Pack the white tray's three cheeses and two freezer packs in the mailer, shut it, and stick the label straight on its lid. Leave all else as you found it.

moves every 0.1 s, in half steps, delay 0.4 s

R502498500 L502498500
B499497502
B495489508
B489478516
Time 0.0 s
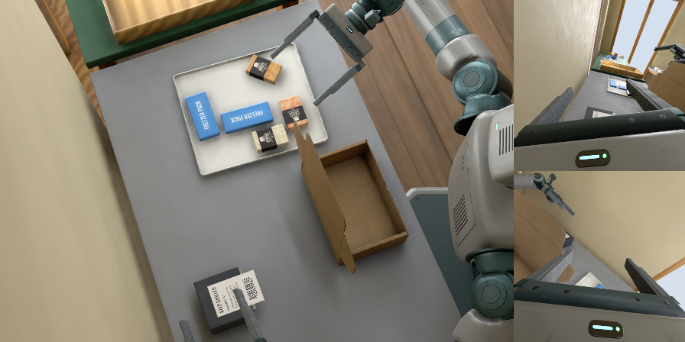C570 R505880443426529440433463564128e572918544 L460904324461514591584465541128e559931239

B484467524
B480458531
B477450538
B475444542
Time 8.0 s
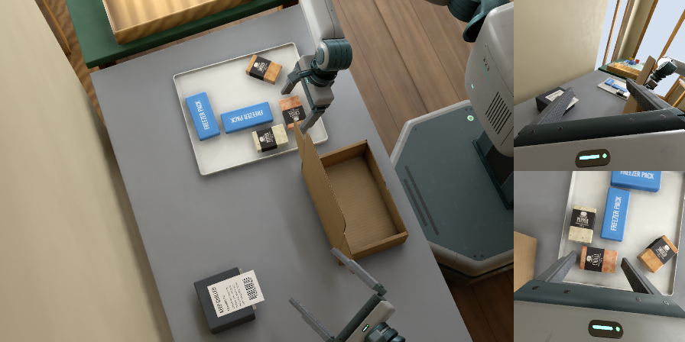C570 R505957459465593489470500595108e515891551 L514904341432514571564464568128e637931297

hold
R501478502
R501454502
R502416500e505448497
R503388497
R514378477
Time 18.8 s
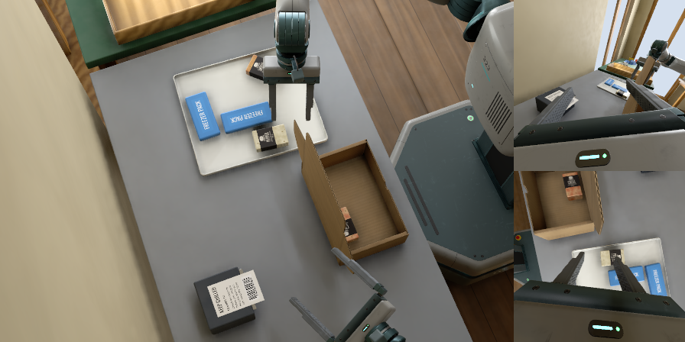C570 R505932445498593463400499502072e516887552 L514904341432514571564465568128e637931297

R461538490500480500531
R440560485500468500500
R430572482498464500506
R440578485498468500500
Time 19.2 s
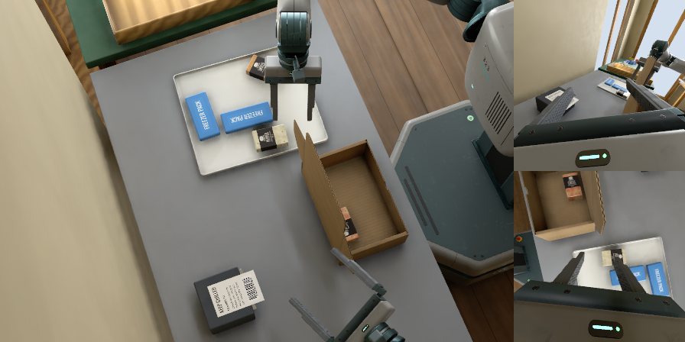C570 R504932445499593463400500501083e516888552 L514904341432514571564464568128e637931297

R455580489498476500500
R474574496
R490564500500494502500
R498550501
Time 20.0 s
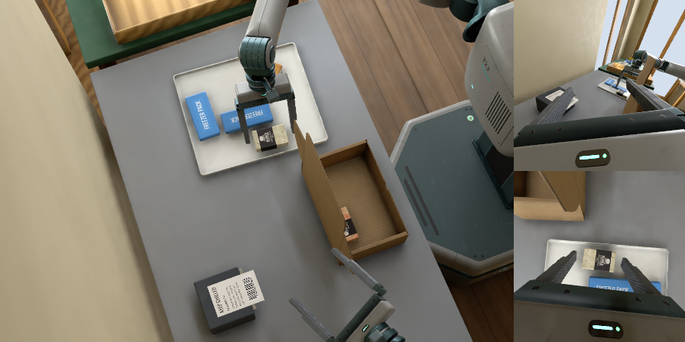C570 R491955441509593463403500477109e513901545 L514904341432514571564464568128e637931297

R502498500500500500463
hold
hold
hold
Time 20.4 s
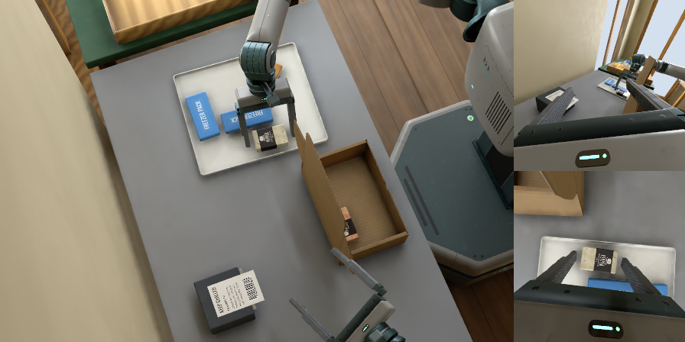C570 R491957441509593463403500477109e513903546 L514904341432514571564464568128e637931297

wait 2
R500478502
R500454502500502500500
R500416502500506500500e497454495 Le496500501
R505390503500512500500
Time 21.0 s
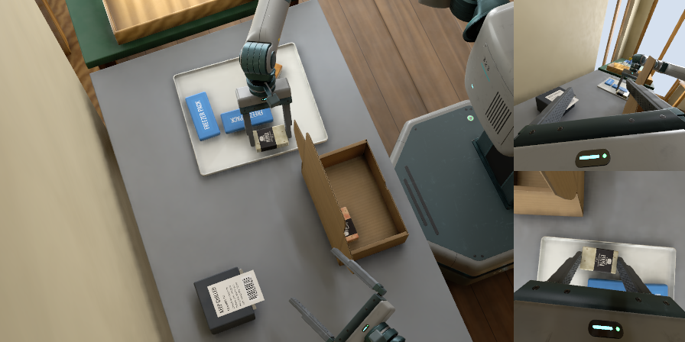C570 R491957441509593464403500477084e513903546 L514904341432514571564464568128e637931297

R521382507500520500500
R540392512500526500500
R565424518500534500500
R585452523500540500500
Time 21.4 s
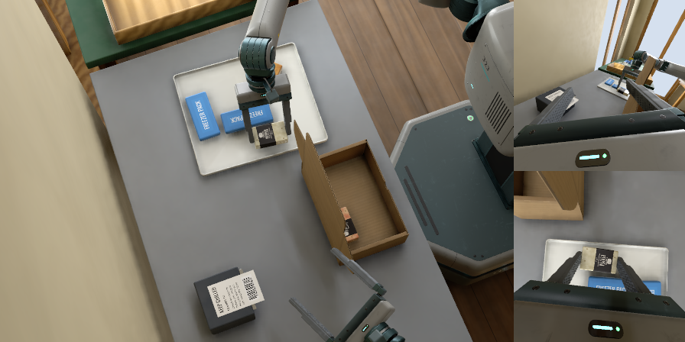C570 R490947441508593463402500480084e513897545 L514904341432514571564464568128e637930297

R601478525500546500500
R606490520500546500500e515474529
R602498505500548498500e506472510
R594500487499548498500
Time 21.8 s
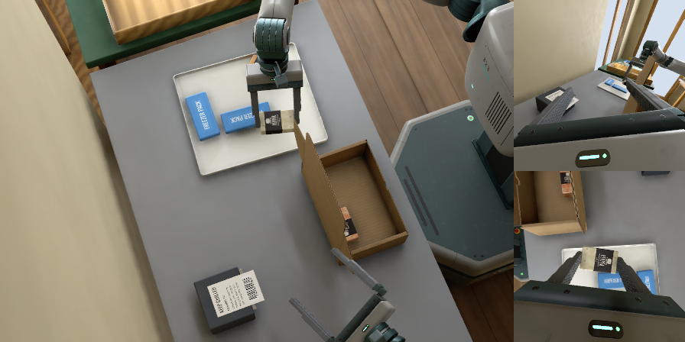C570 R501933444499593463400499501084e515889550 L514904341432514572564464568128e637930297

R584500461499548498500
R577500441500546498500
R568498420500546500500
R561498406500548500500
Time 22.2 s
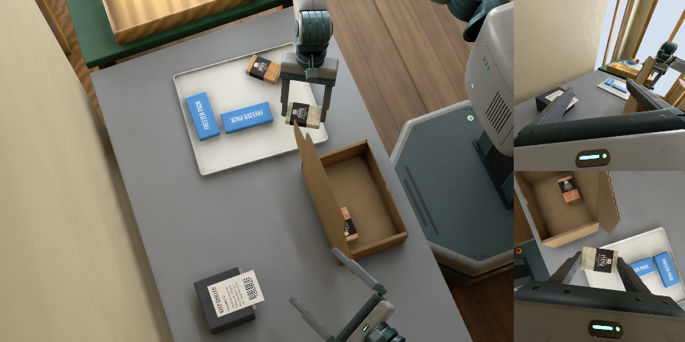C570 R515932445490593464403499524084e517884553 L514904341432514571564465568128e637930297

R555498396500548500500e473456335
R553498394498548500500e486456327
R553500394498548500500e496460328
R553498394498548501500e509462323
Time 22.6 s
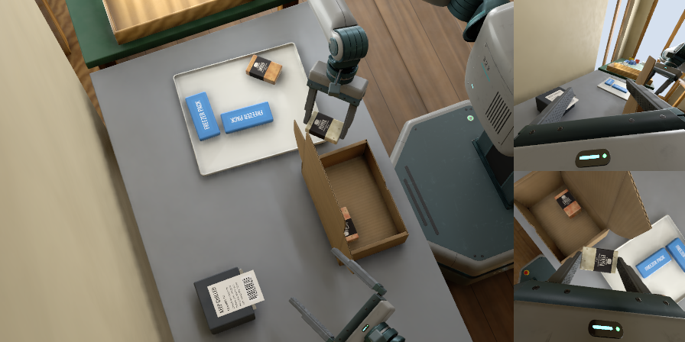C570 R528932431480593468414500552084e512878535 L514904341432515571564464568128e637930297

R555500394498548500500e519470325
R555498394498548501500e531470328
R555498394498548500500e542474333
R554498398500546502500
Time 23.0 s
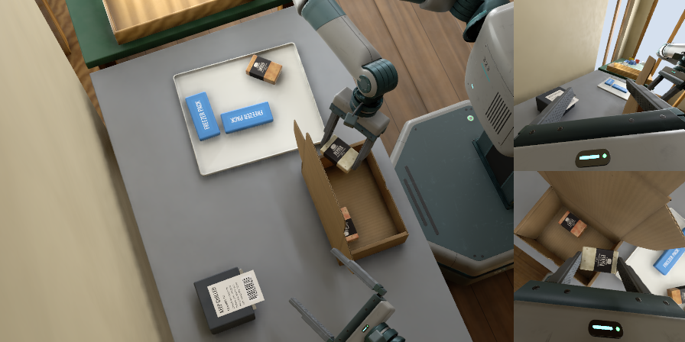C570 R536933413473593475432500573084e510871506 L514904340432514571564464568128e637930297

R548500409500540500500
R541498426498534501500
R526498453498522501500
hold
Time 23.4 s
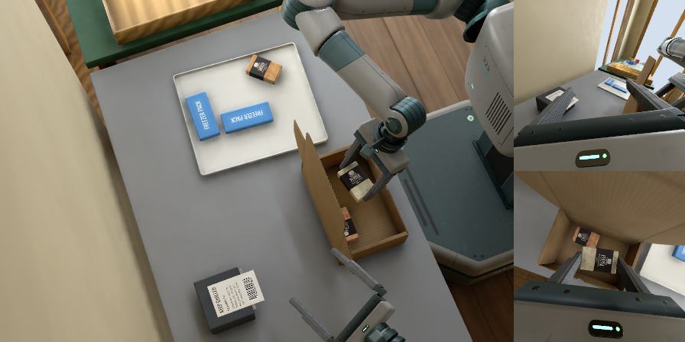C570 R545933396467593483454499589084e516866479 L514904340432514571564464568128e637930297

R505498495
hold
hold
hold
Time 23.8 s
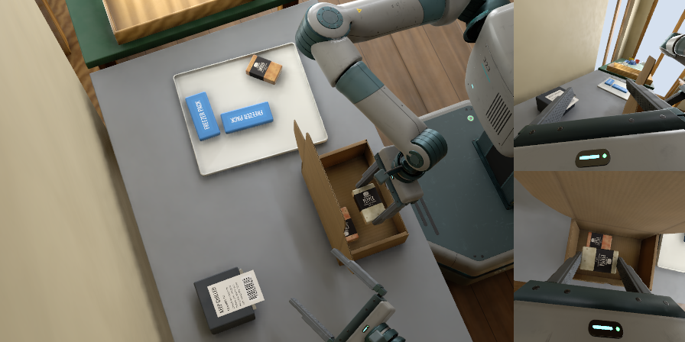C570 R549933388464593487465500594084e522864465 L514904340432514571564464568128e637930297

R501528502
R501558502 L501498502
R501590502
R501600502
R501594502
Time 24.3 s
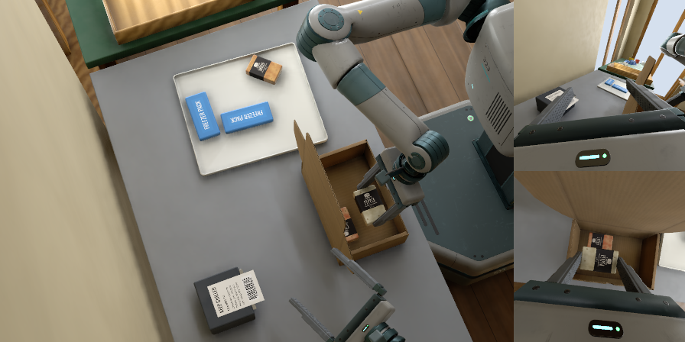C570 R549934388464593487465500594084e522865464 L514904340432514571564464568128e637930297

R501580502
R501556502
R501540502500500500510
hold
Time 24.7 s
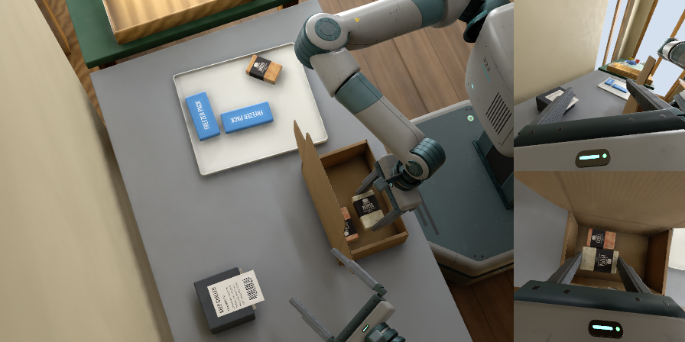C570 R549949388465593487465500594084e520874462 L514904340432514571564464568128e637930297

hold
hold
hold
R501498502
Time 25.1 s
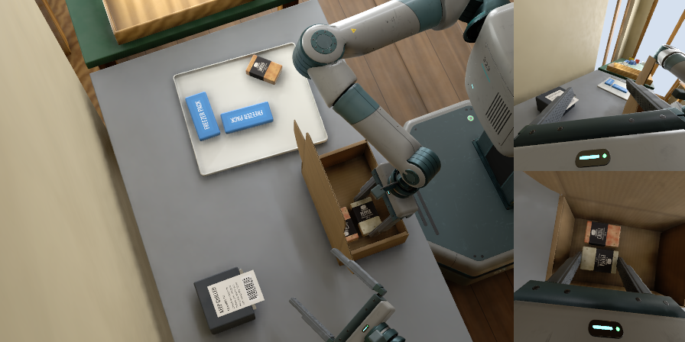C570 R549957388465593487465500594094e520880461 L514904341432514571564464568128e637930297

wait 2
R501468502
R501434502
R500396502e509434515
R498380510500502500500e509424523
R484392537500508500500e499432545
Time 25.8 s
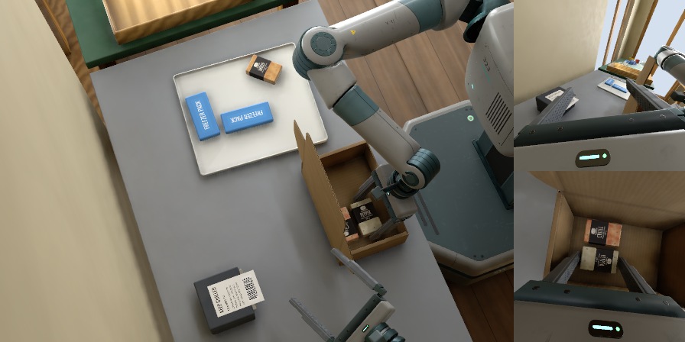C570 R549956388465593487465500594094e520880461 L514904340432514571564464568128e637930297

R466418570500514500496e484450572
R449452603500520500500
R439476621500524500500
R437490628500526498500
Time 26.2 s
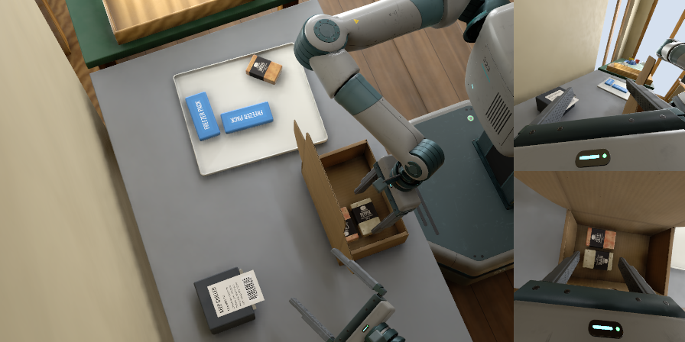C570 R548938390464592488467500594094e521868465 L514904340432514572564464568128e637930297

R437494628500526498495
R437496629500526500500
R436496630502526500500e483500626
R434498630502528500500
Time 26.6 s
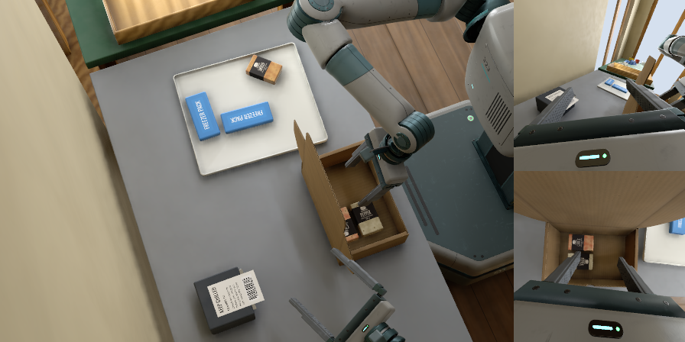C570 R538934409463593492479501598085e516865482 L514904341432514571564464568128e637930297

R432498629502528500497
R431500627502526500500
R427502626502526500500
R426504624502526500500
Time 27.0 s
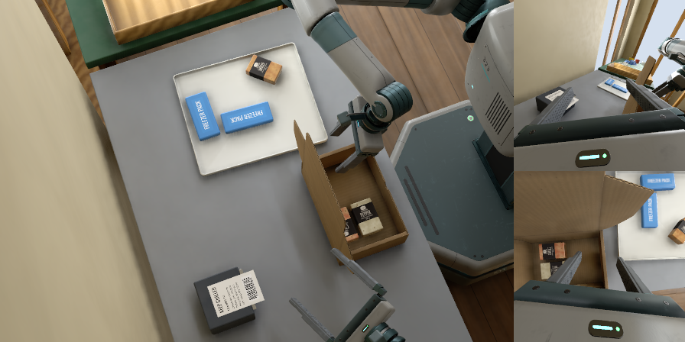C570 R527933430463593497494501600082e512865503 L514904341432514571564464568128e637930297

R424506623500528500500e516528626
R422510621500526500500e523526623
R420510620500526500500e528526618
R419512618502526500500e529528613
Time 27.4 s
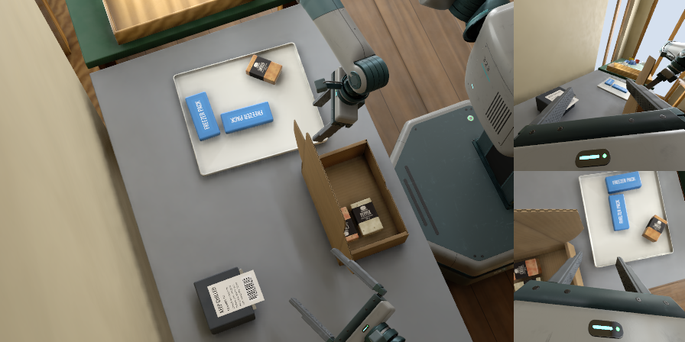C570 R515934450463593503509500600082e512868525 L514904341432514571564464568128e637930297

R419512618502526500500
R419512618501526502500
R419512616500526502500
R429510604500524502500
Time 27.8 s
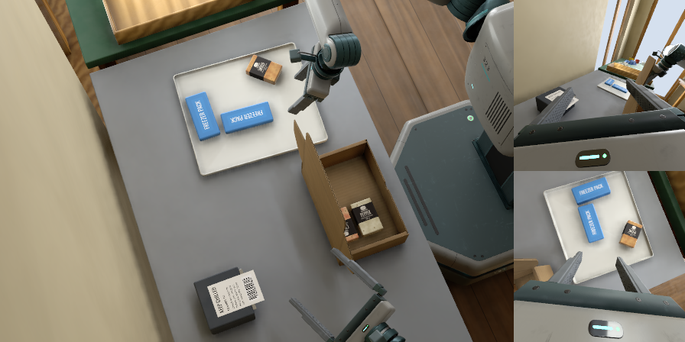C570 R503936466464593508521500598082e516873545 L514904341432514571564464568128e637930297

R442508584500520500500
R464504555
hold
R495500511501502502500
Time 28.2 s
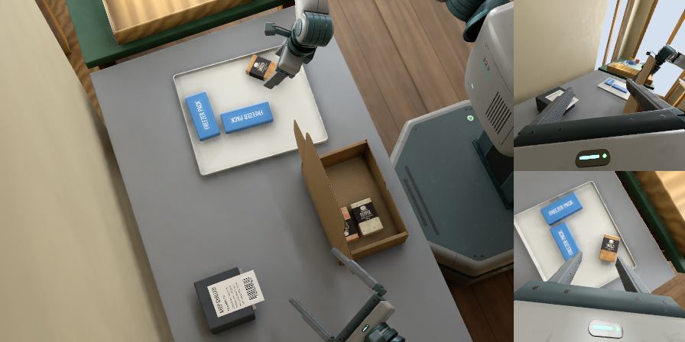C570 R490938485465593513535500594082e522878561 L514904341432514571564464568128e637930297

hold
hold
R502498500
hold
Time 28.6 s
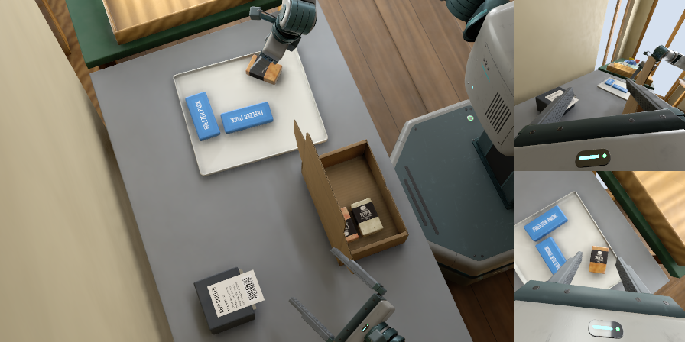C570 R485939491466593515540500592082e524880565 L514904341432515571564464568128e637930297

hold
R502496499
hold
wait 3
R501524502500500500495e498506500
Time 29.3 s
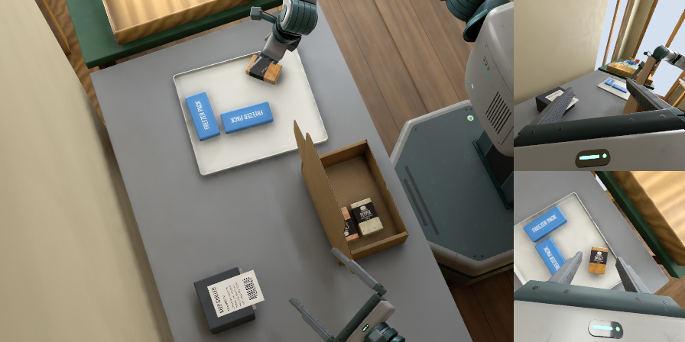C570 R485939491466593515540500592082e524880565 L514904341432514571564464568128e637930297

R503550503500500500493e496518499
R505574503e494532499
R504580501e494538500
R504570501e494532499
R502554500
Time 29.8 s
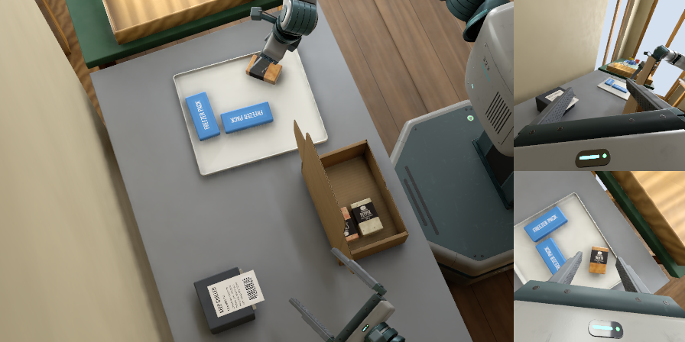C570 R485940491466593515540500592075e524881565 L514904341432514571564464568128e637930297

R504538501
R502528500
hold
hold
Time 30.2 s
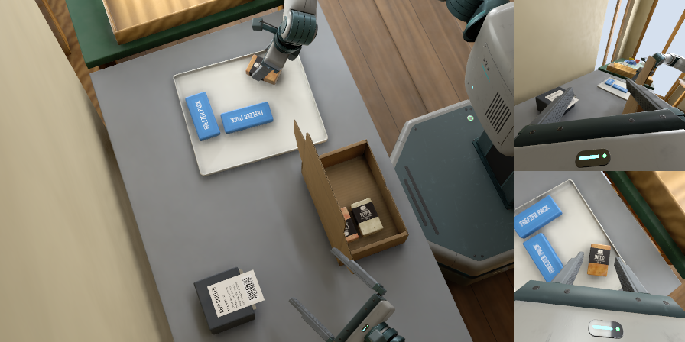C570 R485952491466593516540500592075e523886565 L514904341432515571564464568128e637930297

hold
R502498500500500500466
hold
hold
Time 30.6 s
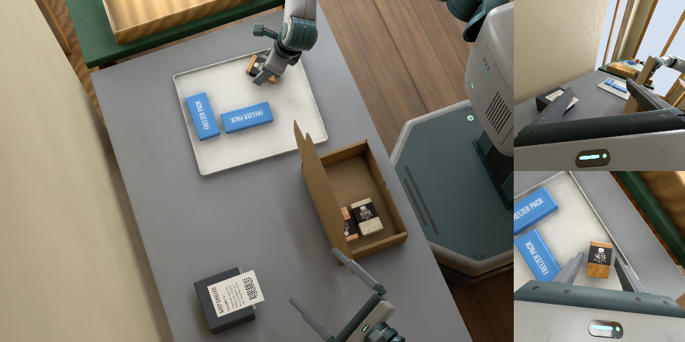C570 R486957491466593515540500592075e522888565 L514904341432515571564464568128e637930297

hold
hold
hold
R501478502
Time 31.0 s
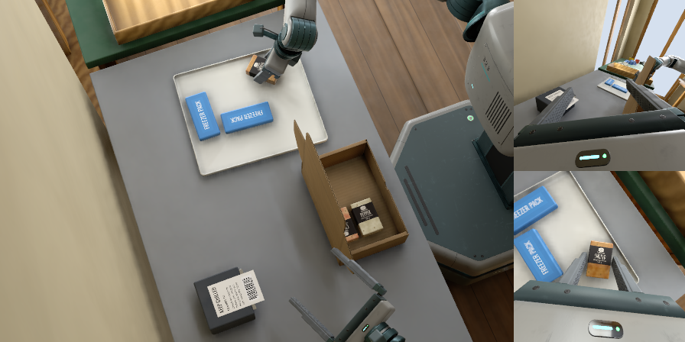C570 R486957491466593515540500592053e522888565 L514904341432515571564464568128e637930297

R501454502
R500414500500496500500
R505388495500494500500
R518378476500488500500e501440486
R537390452500482500500e493438469
R556424423500474500500e482448448
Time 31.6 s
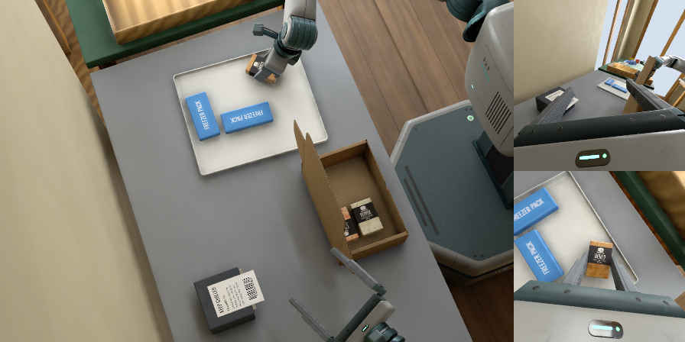C570 R486953491466593515540500592053e523885565 L514904341432515571564464568128e637930297

R572458403500470500500e472462431
R582484389500470500500e464472415
R585492383500470500500e461474400
R585496383500470500500e462476396
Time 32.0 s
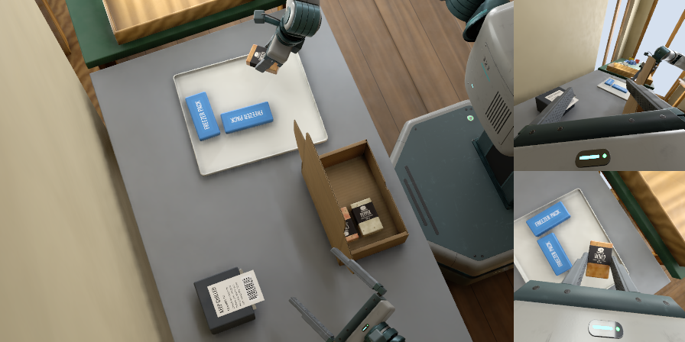C570 R489935487465593512533500594053e523876561 L514904341432514571564465568128e637930297

R585498383500468498500e466478390
R585500383499468498500e471478385
R582500380499468498500e475482378
R578500377498468500500e480482373
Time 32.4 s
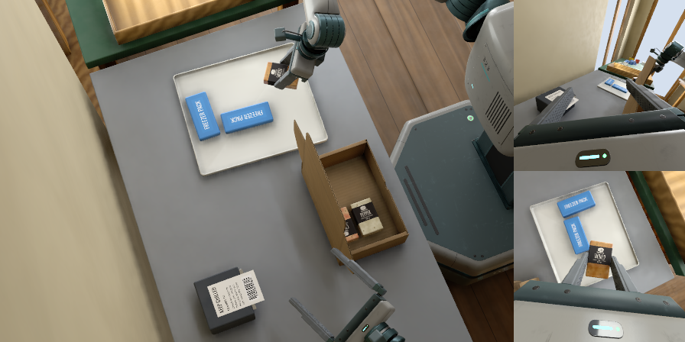C570 R503932466462592506515499599053e517871546 L514904341432514571564464568128e637930297

R573500374498468500500e485486370
R568500371498468500500
R560500369498470500500
R556500368498470500500
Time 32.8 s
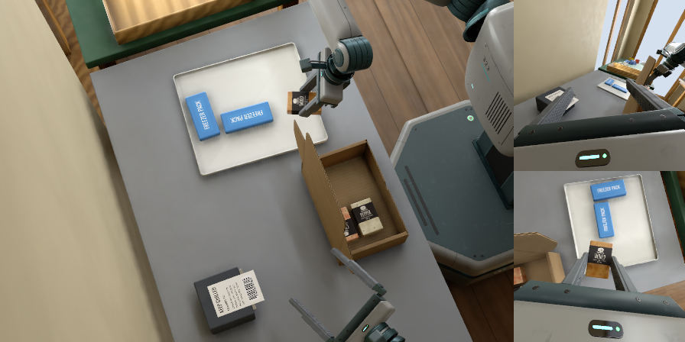C570 R515932449462593500499499600053e513867527 L514904341432514571564464568128e637930297

R552500369498470500500
R546500384498472500500
R536500404498476500500e514500413
R523500440e509500447
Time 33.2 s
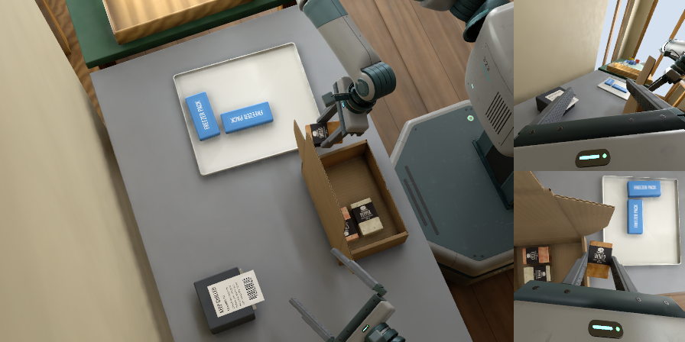C570 R525932428463593494482499598053e512865505 L514904340432514571564464568128e637930297

R512498470498492501500
hold
hold
hold
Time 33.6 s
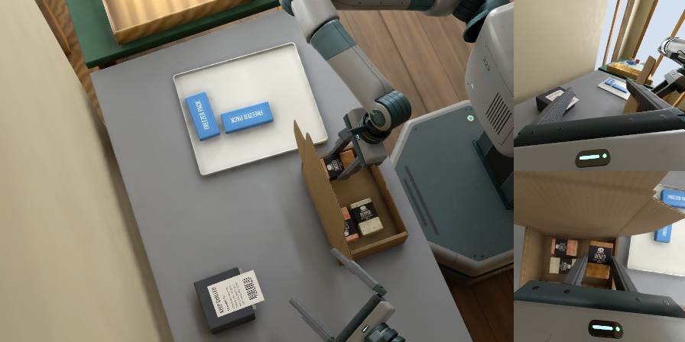C570 R532933409465593489467499595053e514865489 L514904340432514571564464568128e637930297

hold
hold
hold
R501498504
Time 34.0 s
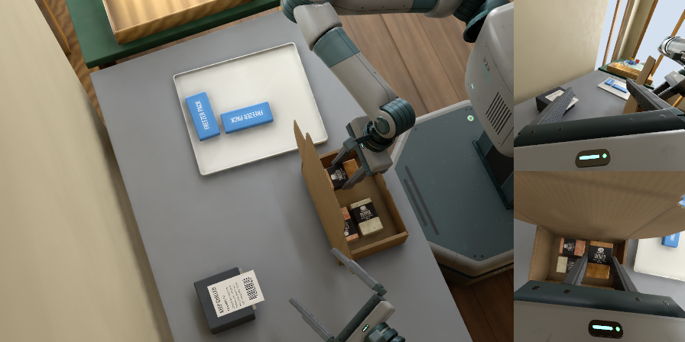C570 R533933407465593487465500594053e514865488 L514904340432514571564464568128e637930297

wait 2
R501528504
R501558504
R501590504
R501602502
R503596503
R503580503
R503558503
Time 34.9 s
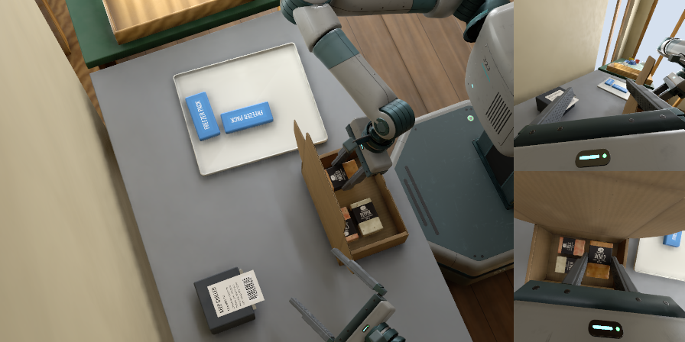C570 R533940407465593487466500594053e512870488 L514904340432514571564464568128e637930297

R501538502500500500511
R501520502
R501508502
hold
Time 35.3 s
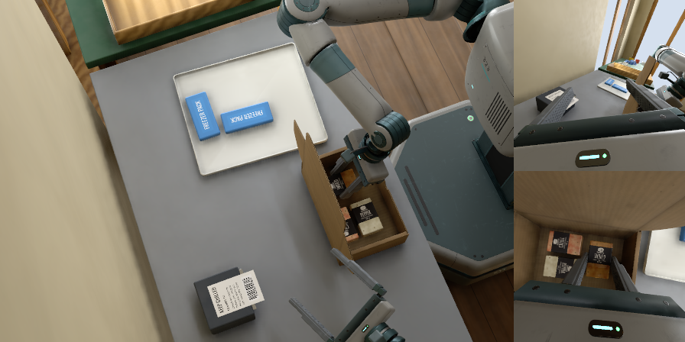C570 R533955407465593487465500594053e511880486 L514904340432514571564464568128e637930297

hold
hold
R501466502e503474505
R501432502e506452510
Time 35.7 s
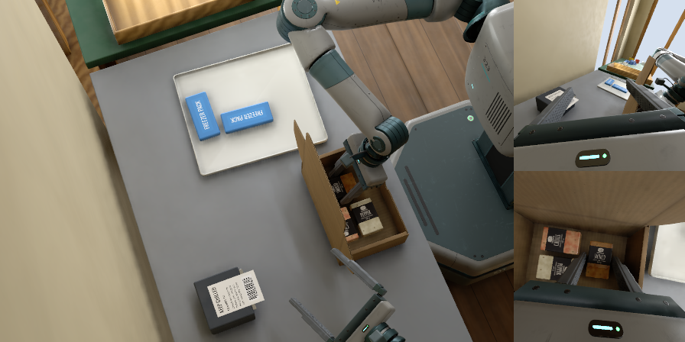C570 R533958407465593487465500594064e510882486 L514904340432514571564464568128e637930297

R500394502e511428515
R498378510500500500504e513422524
R482394541
R463422575500502500506
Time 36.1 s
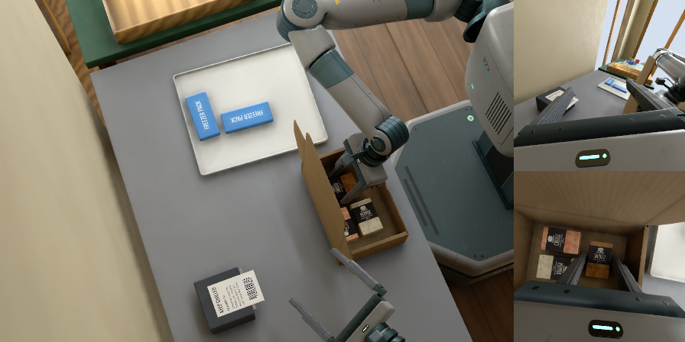C570 R533952407465593487465500594064e511879486 L514904340432514571564464568128e637930297

R447458606500504500500
R439478621500504500505
R435490628500504500500
R435494628502504500505e503516651
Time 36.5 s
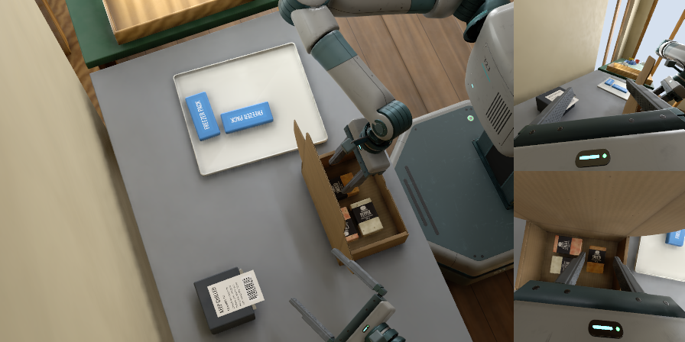C570 R531937412465593487465500594073e512868494 L514904340432514572564464568128e637930297

R434494630e513516652
R433494628502504500504e522518650
R423494619500504500500e528524641
R410496605500504500500
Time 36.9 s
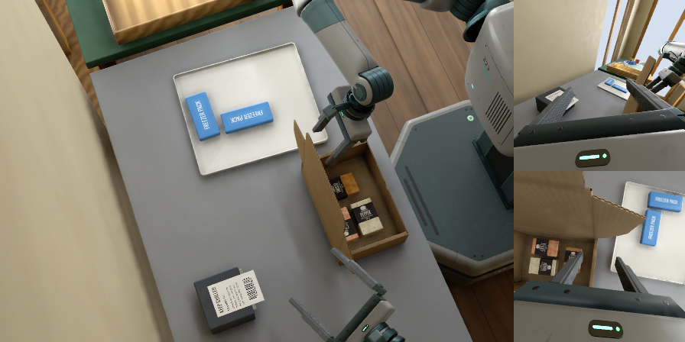C570 R520934431464593487467501595083e511870518 L514904341432514571564464568128e637930297

R389498579500504500500
R375500555502504500500
R366508532502504500500
R366516516500504502500e497522503
